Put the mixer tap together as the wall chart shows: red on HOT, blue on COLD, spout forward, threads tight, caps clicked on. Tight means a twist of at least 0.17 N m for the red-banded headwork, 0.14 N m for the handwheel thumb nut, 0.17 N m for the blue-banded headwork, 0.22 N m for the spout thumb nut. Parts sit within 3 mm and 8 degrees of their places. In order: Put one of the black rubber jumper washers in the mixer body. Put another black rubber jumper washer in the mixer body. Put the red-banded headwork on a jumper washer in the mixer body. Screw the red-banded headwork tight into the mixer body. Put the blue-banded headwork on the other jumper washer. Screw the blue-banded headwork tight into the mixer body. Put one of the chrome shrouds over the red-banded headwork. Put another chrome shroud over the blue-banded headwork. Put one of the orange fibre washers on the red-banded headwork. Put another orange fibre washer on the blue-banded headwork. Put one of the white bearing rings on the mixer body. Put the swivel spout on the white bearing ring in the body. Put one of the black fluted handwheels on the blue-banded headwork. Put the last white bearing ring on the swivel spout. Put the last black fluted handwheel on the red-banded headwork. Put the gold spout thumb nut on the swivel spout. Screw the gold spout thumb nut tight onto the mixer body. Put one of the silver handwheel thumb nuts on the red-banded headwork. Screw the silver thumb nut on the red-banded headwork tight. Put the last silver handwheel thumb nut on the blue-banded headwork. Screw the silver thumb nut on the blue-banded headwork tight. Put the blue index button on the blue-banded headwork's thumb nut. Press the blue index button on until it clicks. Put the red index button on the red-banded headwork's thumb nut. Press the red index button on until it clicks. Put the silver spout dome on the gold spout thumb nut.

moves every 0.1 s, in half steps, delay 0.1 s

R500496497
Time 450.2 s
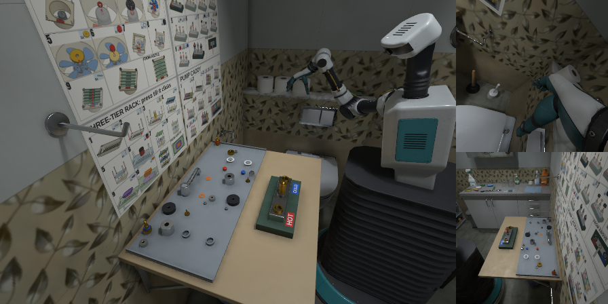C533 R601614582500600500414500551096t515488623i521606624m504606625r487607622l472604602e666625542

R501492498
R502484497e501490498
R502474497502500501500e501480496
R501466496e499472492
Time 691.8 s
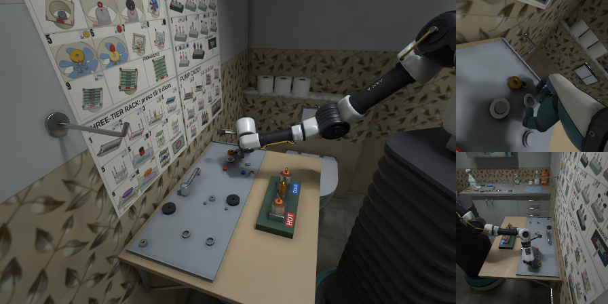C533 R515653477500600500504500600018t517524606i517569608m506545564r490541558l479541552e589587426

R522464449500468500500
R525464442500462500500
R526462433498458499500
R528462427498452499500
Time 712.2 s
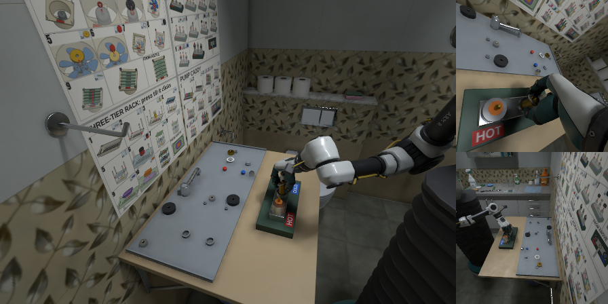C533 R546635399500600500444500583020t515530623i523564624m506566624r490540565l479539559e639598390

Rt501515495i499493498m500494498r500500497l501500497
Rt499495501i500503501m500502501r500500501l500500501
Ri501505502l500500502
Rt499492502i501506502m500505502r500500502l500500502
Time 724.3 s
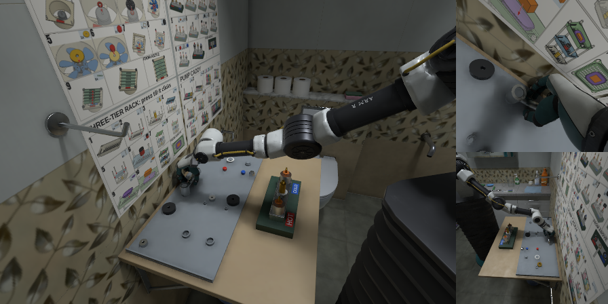C533 R459649425501600500406500533032t515523624i524570625m506570625r490540566l479539559e550576382

hold
Rt500504500i500495500m500495500
hold
Ri500495500m500495500
Rt500503501i500495500m500495500
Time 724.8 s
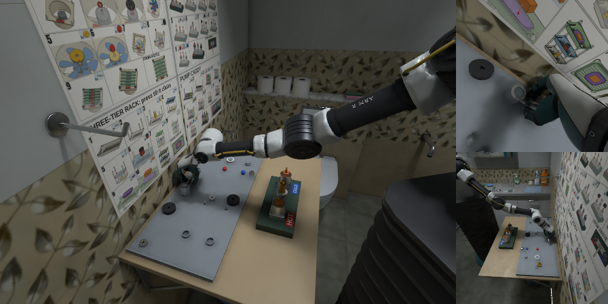C533 R459649426500600500406500533024t515526624i524565625m506566625r490540566l479539559e550576382

Rt500503501i500495500m500495500
Rt500503500i500495500m500495500
Rt500505500i500495500m500495500
Rt500506500i500500499m500495500
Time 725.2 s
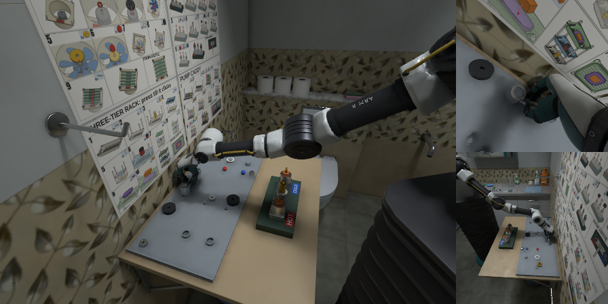C533 R459649426500600500406500533016t515529625i524561626m506560626r490540566l479539559e550576382

Rt500505499i499497499m500498499
Rt501512496i499494498m500495497r500500498l500500498
Rt502519493i498489497m499491495r500500497l501500497
Rt502521492i498489496m499490495
Rt502521493i498488496m499489495r500500497l501501497
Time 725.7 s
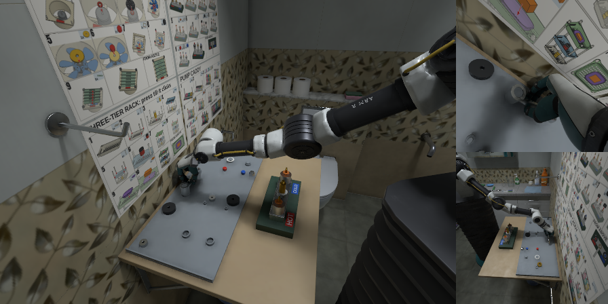C533 R460649426501600500406500533013t516532624i524560625m506559625r490540565l479539558e550576382

R504488498r500500497
R504480498l500500498
R504470498r500500497l500500498
R504462498
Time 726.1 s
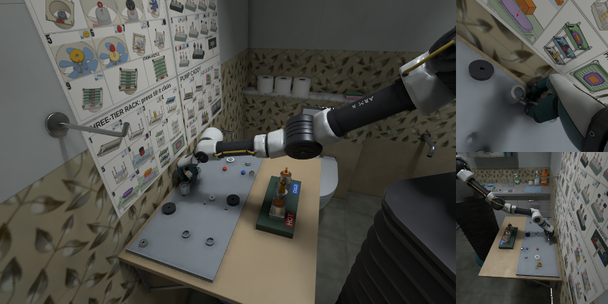C533 R459648426500600500406500533012t515532624i524559625m506559625r490540561l479540555e551577382

R504450498r500501497l500501498
R504442498
R510440497
R515448493r500501498l500501498
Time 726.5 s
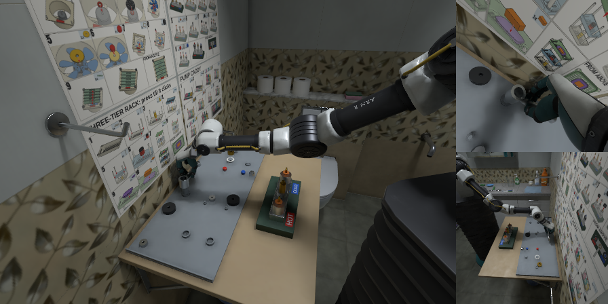C533 R460639426500600501406500533012t515532624i524559625m506558625r490541558l479540553e556579386

R517476493
R515504493
R509512494r499501499
hold
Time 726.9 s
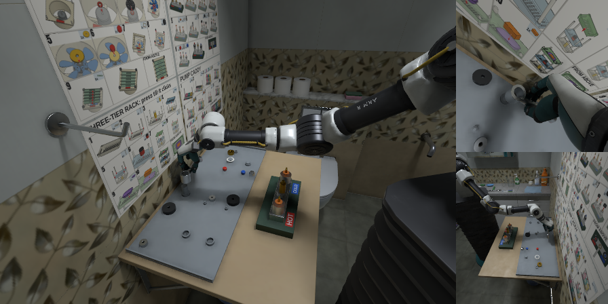C533 R462634425500600501406500533012t515532624i524559625m506558625r490541556l478541551e561580390

hold
hold
B500504497
R503494500 B499514488
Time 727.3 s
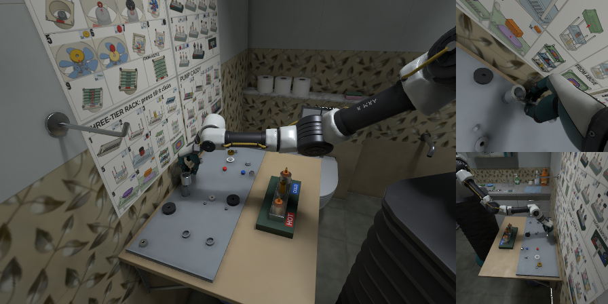C533 R463635424500600500406500533012t515532624i524559625m506558625r490542556l478541551e561580390

B498528476
B498542464
B498551456
B498556451
